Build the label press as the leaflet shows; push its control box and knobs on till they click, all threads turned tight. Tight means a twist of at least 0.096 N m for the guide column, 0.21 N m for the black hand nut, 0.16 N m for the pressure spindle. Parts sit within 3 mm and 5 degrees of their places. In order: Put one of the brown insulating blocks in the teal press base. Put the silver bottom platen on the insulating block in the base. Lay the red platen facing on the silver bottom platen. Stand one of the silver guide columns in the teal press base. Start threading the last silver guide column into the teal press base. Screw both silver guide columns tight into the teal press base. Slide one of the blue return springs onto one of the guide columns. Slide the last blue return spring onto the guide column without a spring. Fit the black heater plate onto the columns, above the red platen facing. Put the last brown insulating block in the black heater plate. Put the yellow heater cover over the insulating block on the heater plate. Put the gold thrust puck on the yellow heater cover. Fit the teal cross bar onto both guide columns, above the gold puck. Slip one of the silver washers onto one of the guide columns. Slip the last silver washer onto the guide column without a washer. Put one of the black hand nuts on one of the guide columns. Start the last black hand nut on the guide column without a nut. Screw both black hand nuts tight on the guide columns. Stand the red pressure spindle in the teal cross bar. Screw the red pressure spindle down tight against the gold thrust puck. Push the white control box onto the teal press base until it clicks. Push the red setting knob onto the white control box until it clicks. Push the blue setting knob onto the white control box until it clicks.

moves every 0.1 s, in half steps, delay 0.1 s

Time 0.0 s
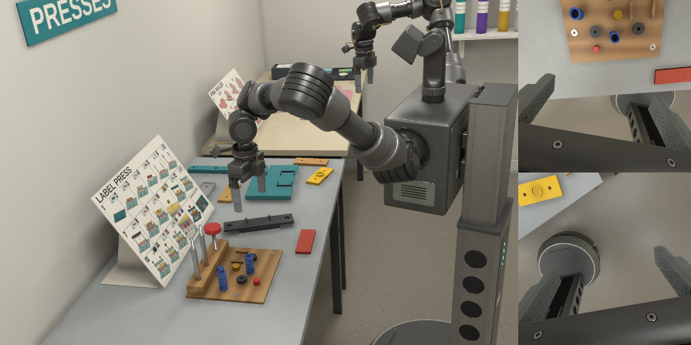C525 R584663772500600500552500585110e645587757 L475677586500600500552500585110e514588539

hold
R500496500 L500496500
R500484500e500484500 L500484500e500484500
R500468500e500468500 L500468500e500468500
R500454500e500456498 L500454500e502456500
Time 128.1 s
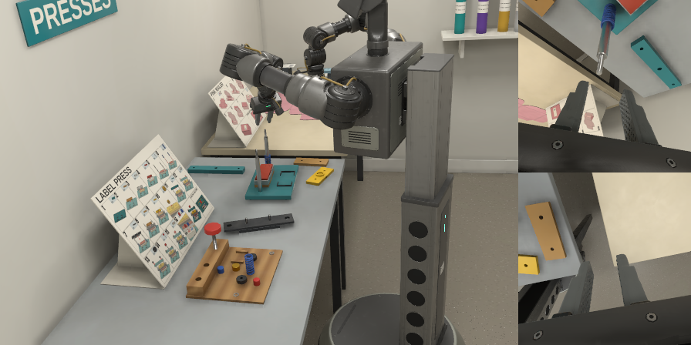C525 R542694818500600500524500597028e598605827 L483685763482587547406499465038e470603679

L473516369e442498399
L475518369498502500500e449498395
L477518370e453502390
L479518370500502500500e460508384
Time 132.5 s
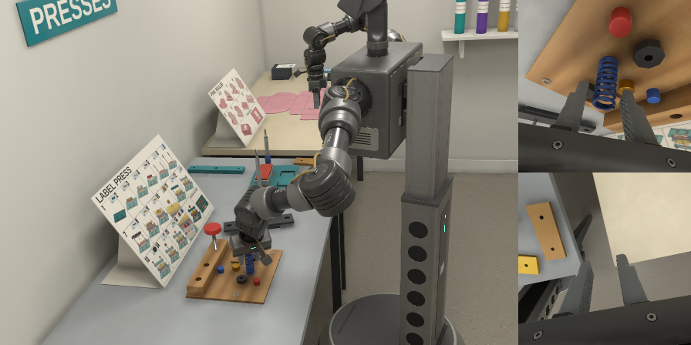C525 R542694818500600500524500597028e598605827 L468731596486587548404500472038e522642530

hold
hold
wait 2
L500488500
L500472504
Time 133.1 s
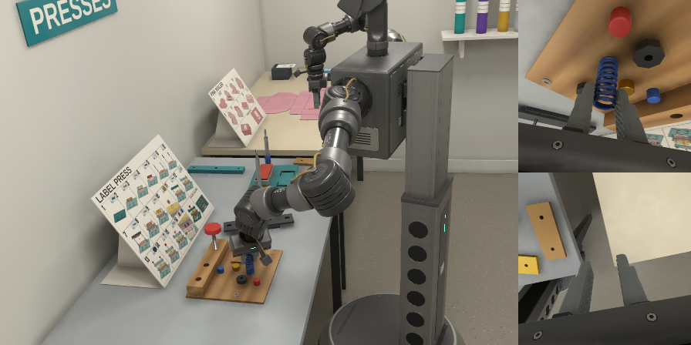C525 R542694818500600500524500597028e598605827 L468731596486587548404500472024e522642530

L500452518
L499438538e490490501
L494436572e459492509
L489442599500498500500e424488520
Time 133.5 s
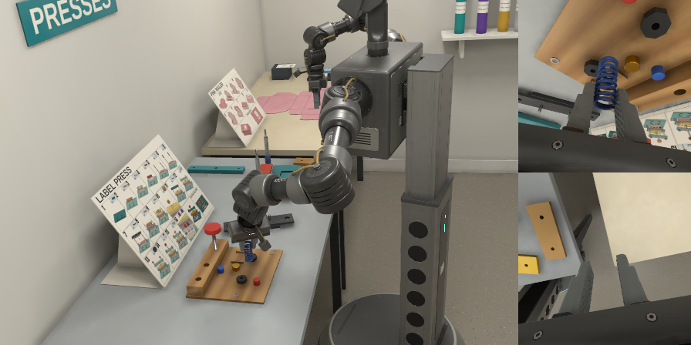C525 R542694818500600500524500597028e598605827 L468720602486587547404499472024e522640530

L488446611
L488446615
L490446614
L492446614502498500500
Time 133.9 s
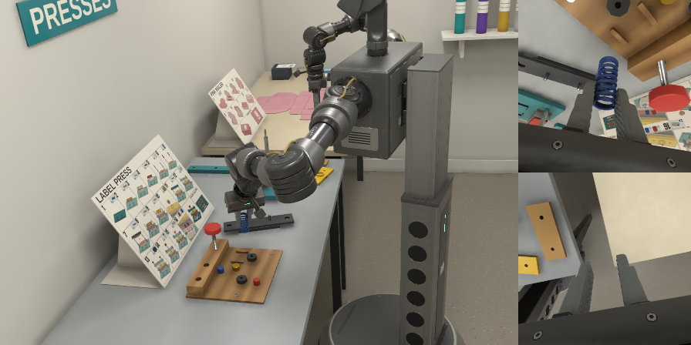C525 R541694818500600500524500597028e598605827 L465710622485587547404499471024e503635536

L490444614
L490446614500498500500
L490446614500498500500e387430619
L490446614e405424622
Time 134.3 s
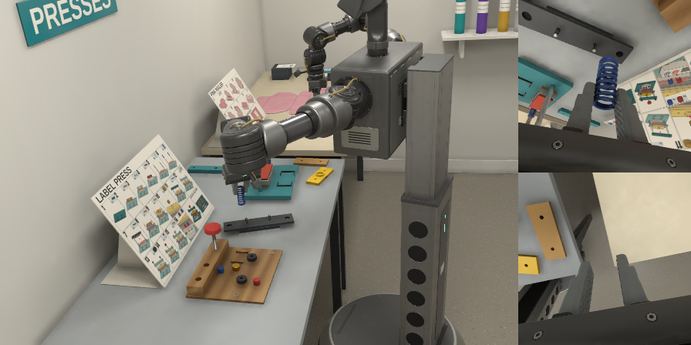C525 R542694818500600500524500597028e598605827 L463697649485587547405499470024e476624553

L490444616500498500500
L492444614
L490444614500498500500
L492446612502498500500
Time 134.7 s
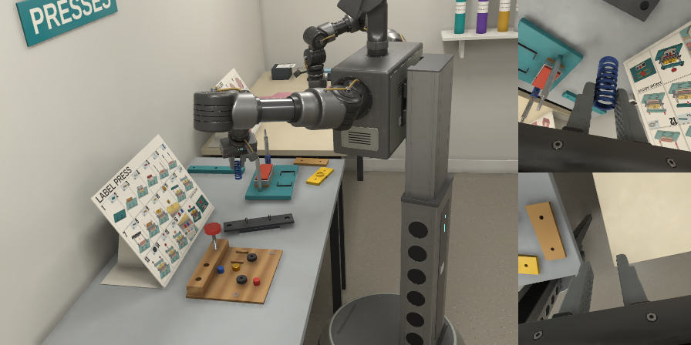C525 R542694818500600500524500597028e598605827 L461686673484587546405499469024e459608580

L498448614502498500500e481436623
L508454615500498500500
L526464613500498500500
L547478610500498500500
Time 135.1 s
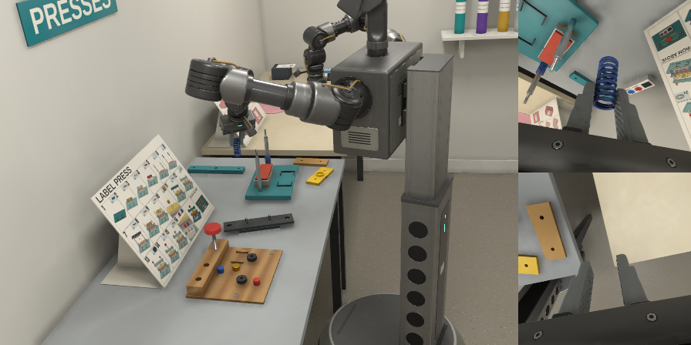C525 R541694818500600500524500597028e598605827 L461676697484587546405499467024e454595607

L559492603
L563502590502498500500e521480626
L551524563502498500500e516498598
L531544537
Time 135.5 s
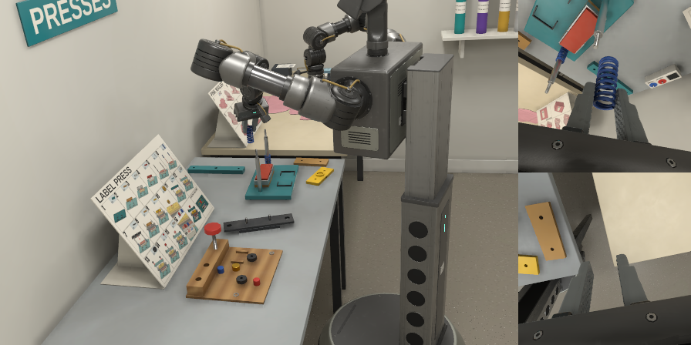C525 R542694818500600500524500597028e598605827 L473675717483587546406499466024e456589635

L513558515
L502560502
L498550496
L500534498
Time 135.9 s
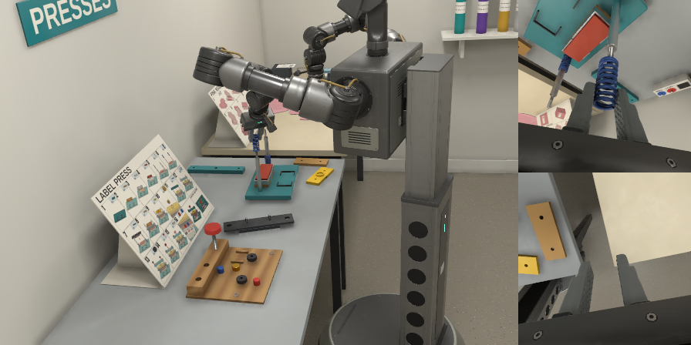C525 R541694818500600500524500597028e598605827 L476687721483587546406500466024e455596645

L500516500
hold
hold
L500500498
hold
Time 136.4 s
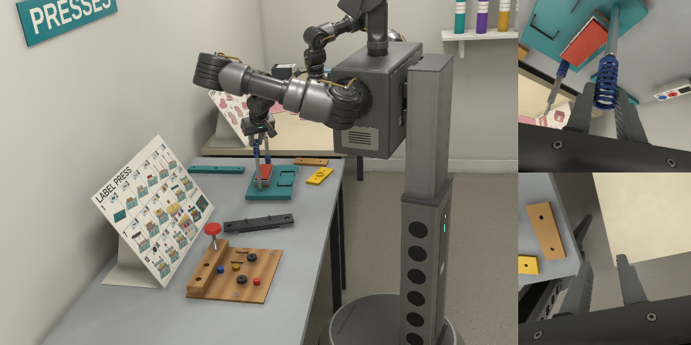C525 R542694818500600500524500597028e598605827 L476690721483587546406500466024e454600646

L500502500
L500506500
L500508500
L500510498
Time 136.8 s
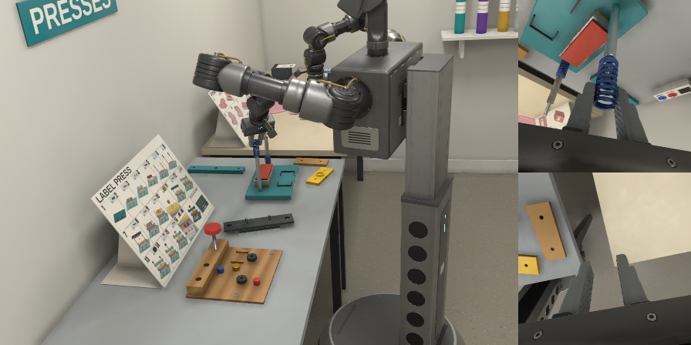C525 R542694818500600500524500597028e598605827 L476690721483587546406499466024e454601646

L500510498
L500510498
L500510500
L500510500
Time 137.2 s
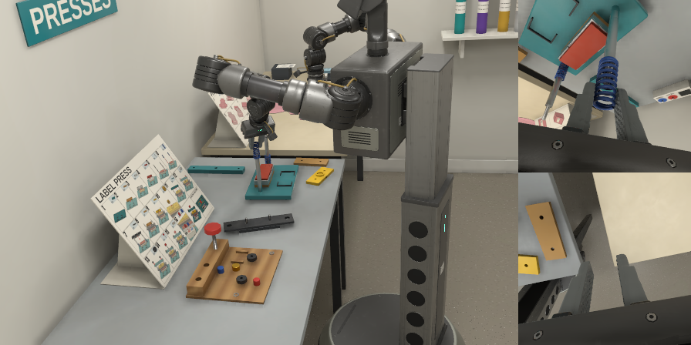C525 R542694818500600500524500597028e598605827 L476693720483587546406499466024e453603646

L500508500
L500508500
hold
hold
